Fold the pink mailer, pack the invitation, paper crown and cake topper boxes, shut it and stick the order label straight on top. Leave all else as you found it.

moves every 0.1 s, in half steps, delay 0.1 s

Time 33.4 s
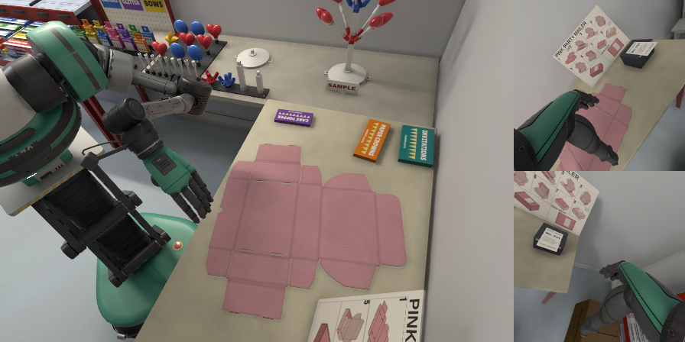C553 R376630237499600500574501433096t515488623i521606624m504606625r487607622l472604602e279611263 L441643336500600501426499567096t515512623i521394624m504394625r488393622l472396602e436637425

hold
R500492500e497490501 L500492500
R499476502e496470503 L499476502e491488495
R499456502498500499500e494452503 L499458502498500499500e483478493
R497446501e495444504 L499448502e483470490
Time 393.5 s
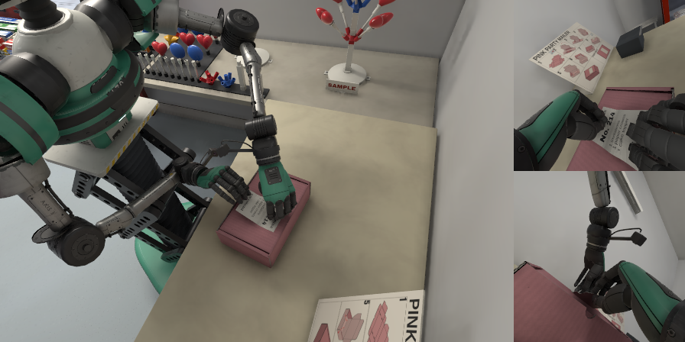C553 R472667357574538445537408486000t514539624i520553623m505555624r488554622l473555609e380649319 L490672343499599484472515595000t514453623i522448626m505450624r487451621l472447609e473610456

Ri500503500m499504500l500503500
Ri501503500m499504500r500503500l500503500
Ri501503500m500505501r499503500l500503500
Ri501504500m500505501r499503500l500504500
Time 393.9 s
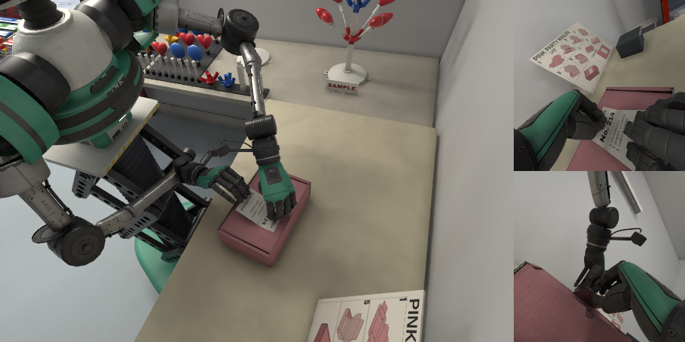C553 R472667357574538445537408486004t514539625i521556623m504560624r489557621l473558609e379649319 L490672343499599484472515595000t514453623i521447626m505450624r487451621l472447609e473610456

Ri500504501m500505501r500503500l500504500
Ri500505501m500505501r500503500l500504500
Ri500505501m500505501r500503499l500505500
Ri501505501m500505501r500503499l500505500
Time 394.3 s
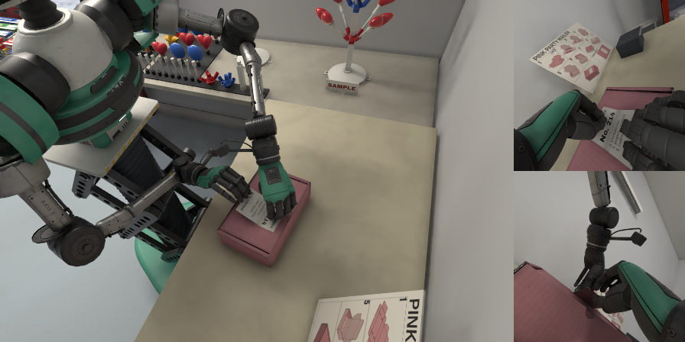C553 R472667357574538445537408486010t514539625i521562624m504567625r488561621l473563609e379649319 L490672343499599484472515595000t514453623i521447626m505450624r487451621l472447609e473610456

Ri501505501m500504501r500504500l500505500
Ri501505501m500503500r500505501l501505500
R497500501i500504500r499505501l500505500
R494502503r499505500l500505500
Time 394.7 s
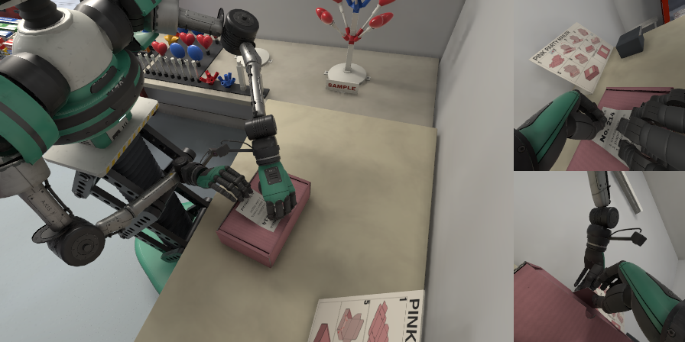C553 R472667357574538445537408486015t514539625i522568625m504571626r488566621l473570609e379649319 L490672343499599484472515595000t514453623i521447626m505450624r487451621l472447609e473610456

R490502506r499505500l499504500
R489502508t500501499r500504500
R486502508
R486502508
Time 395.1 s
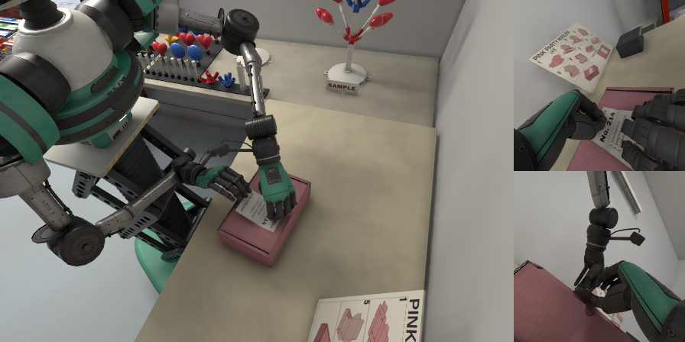C553 R471668357574538445537408486019t515536625i522569625m504571625r487571621l472574609e379649319 L490672343498599484472515595000t514453623i521447626m505450624r487451621l472447609e474610456

R488500509
R492498507i500501500
hold
Ri499502501
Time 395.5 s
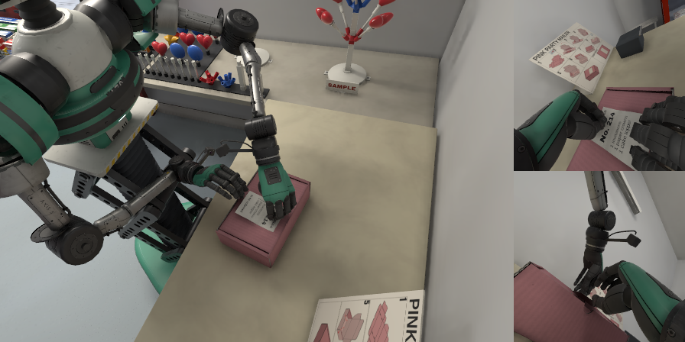C553 R469668358574538445537408486016t515539624i522569625m504571625r488572621l472574609e378650319 L490672343499599484472515595000t514453623i521447626m505450624r487451621l472447609e473610456

hold
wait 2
R504502497
hold
R504500497
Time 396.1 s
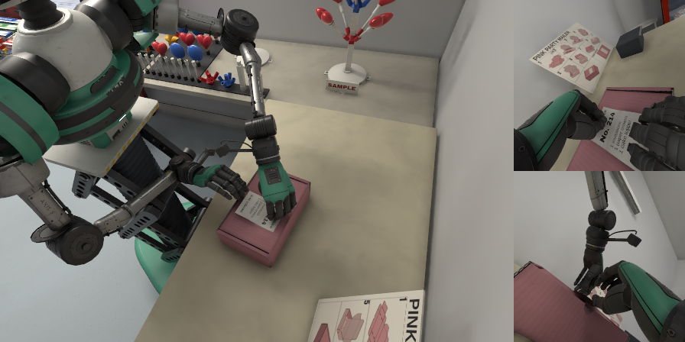C553 R469668358574538445537408486017t515539624i521571626m504571625r488572621l472574609e378650319 L490672343499599484472515595000t514453623i521447626m505450624r487451621l472447609e473610456

hold
hold
hold
R477490476t500485501i500499500m500498500r500498500l500498500e485492469
R456478452503498504500t500480501i500504500m500504500r500504500l500504500e465480439
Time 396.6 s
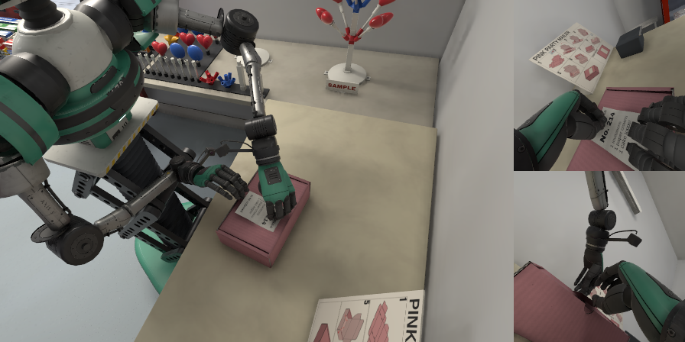C553 R469668358574538445537408486017t515539624i521571626m504571625r488572621l472574609e377649318 L490672343499599484472515595000t514453623i521447626m505450624r487451621l472447609e473610456

R452474430511496513500t500477500i500510500m500510500r500510500l500509500e450468417
R465474423517494523500t500479500i500515500m500516500r500514500l500515500e448456413 L499516502
R474476419521492528500t500482500i500516500m500516500r500515500l501513499e451446413 L491514508
R478476421521492528500t500488500r500511500l501507499e453434412 L479512513
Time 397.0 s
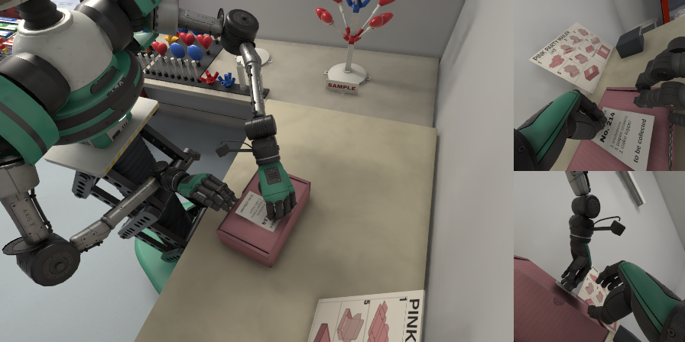C553 R460663345571551451548414480056t515512625i521583626m504583626r488583622l472586610e367641300 L490672343499599484472515595000t514453623i521447626m504449624r487451621l472447609e473611456

R476476420521492528500l500504498 L471512518
R476474420521492528500 L468512521
R476476420523492529500 L468512521
R478478425521494528500 L466512520503500504500m500504499
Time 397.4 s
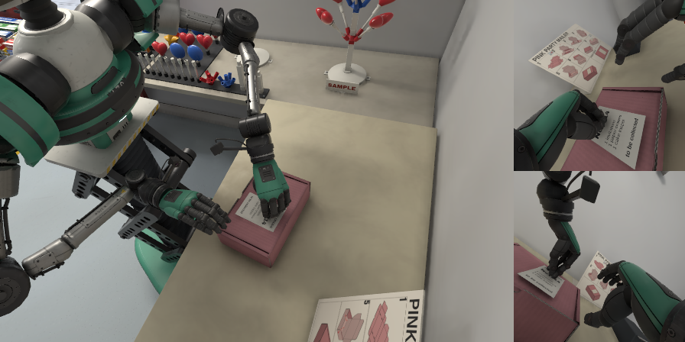C553 R455659328561571465565430471072t515503625i521591626m504591626r487591622l473589609e359623283 L485672346499599484472515595000t514452622i521447626m504448624r487451621l472447609e472612460

R485486453513496519500 L468512521
R495494481 L468514521
L469514522
L468512521
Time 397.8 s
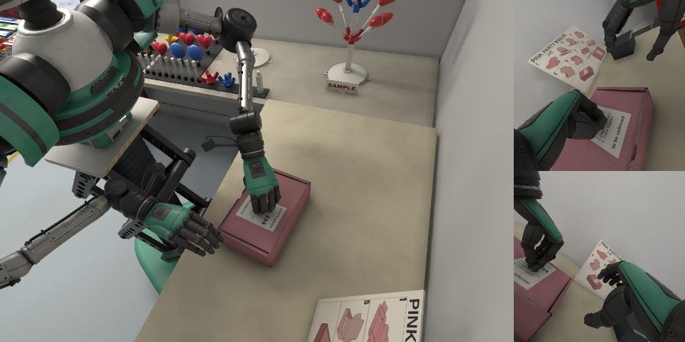C553 R452658321554580472573440468073t515503625i521591626m504591626r487591622l473589609e356613277 L479673349498599484472515595000t514453623i521447626m504448624r487451621l472447609e471613464

L468512521
L469512519
L479512513
hold
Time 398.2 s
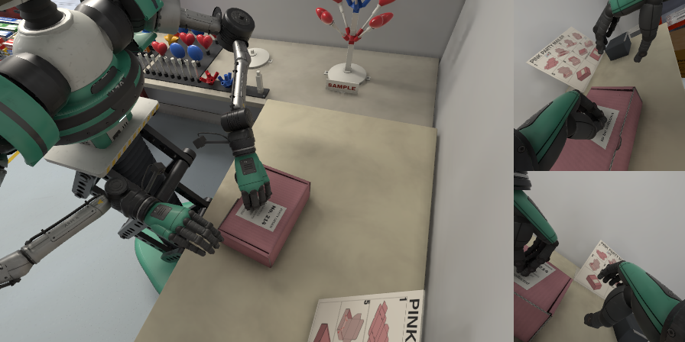C553 R453657321554579472573439468073t515503625i521591626m504591626r487591622l473589609e356613277 L473673352499599484472515595000t514453623i521447626m504449624r487451621l472447609e469614467

hold
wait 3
R499498502
hold
Lt502491497i499510497m500503500
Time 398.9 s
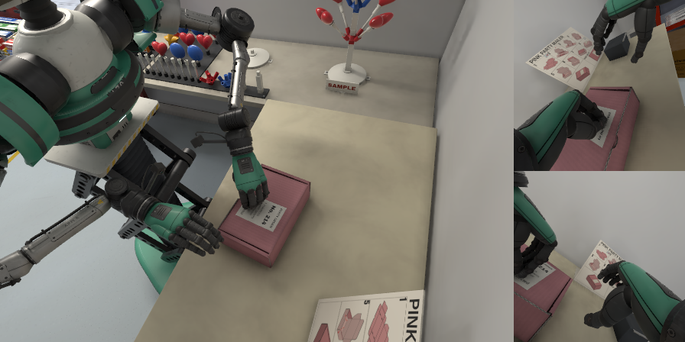C553 R452657321554579472573439468073t515503625i521591626m504591626r487591622l473589609e356613277 L473673352498599484472515595000t514453623i521447626m504449624r487451621l472447609e469614467

Lt501500500i500504499m500500501r500499500
Lt501498499i499505498
Lt502492497i499509497m500502500
L499512497t503486495i498511496m500504499r500501500
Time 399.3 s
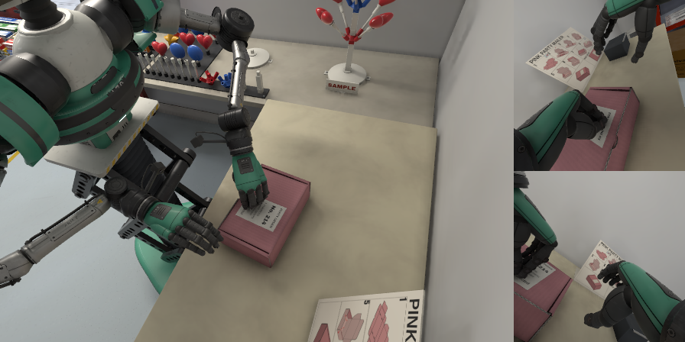C553 R452657321554579472573439468073t515503625i521591626m504591626r487591622l473589609e356613277 L473673352498599484472515595000t514454623i521448626m504449624r487450621l472447609e469614467

L501512482
L511512472t503488495i499509496m501503499
L524512470t503492497i499507497m501501500e511496467
L535510474t502491497i499508497r500499500
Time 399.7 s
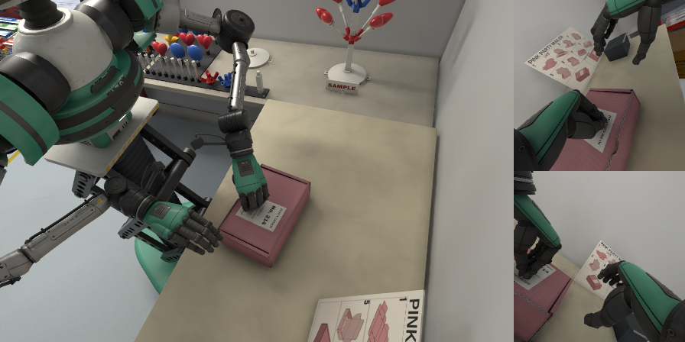C553 R452657321554579472573439468073t515503625i521591626m504591626r487591622l473589609e356613277 L474673349498599485472514595000t514453623i522448626m504450624r487451621l472447609e470614462

L540510479t502486494i498511495m500502499r501500500
L541512480
L541512480t502487495i499511496
L541510480t503486494i499512495m500503499
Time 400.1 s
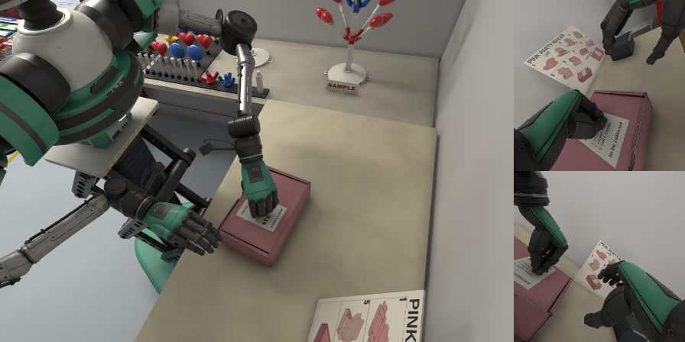C553 R452657321554579472573439468073t515503625i521591626m504591626r487591622l473589609e356613277 L481673344497599485472514595000t514453623i521447626m504450624r488451621l472447609e472612457

L542510478
L542510482
L539510488
L537510500
